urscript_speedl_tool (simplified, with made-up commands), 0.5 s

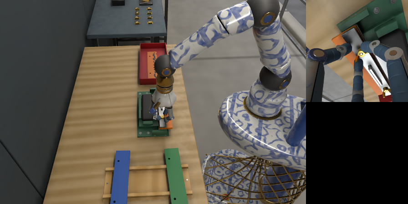R 35 757 671, 0 100 0, -53 0 85, 23, tips 0 -19 147, 18 5 146, -17 13 147. Base. Camera 822, -1 71 71, 100 1 0

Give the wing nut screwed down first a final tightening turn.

speedl(in_tool([-0.013, 0.005, -0.007, 0.00, 0.01, -1.61]), a=5)
rq_move(110)
set_thumb([0.000, -0.052, -0.001])
set_index([0.058, 0.034, -0.005])
set_middle([-0.057, 0.036, 0.002])
set_base([0.000, 0.000, 0.000])
